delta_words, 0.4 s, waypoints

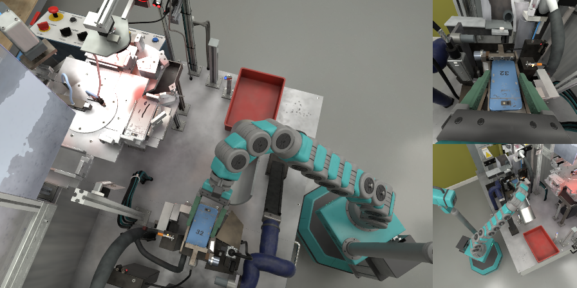R -43 917 40, -36 50 -78, -91 0 42, 66. Camera 1215, 0 95 30, 100 0 0

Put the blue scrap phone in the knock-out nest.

R left 2 away 2 cw 1
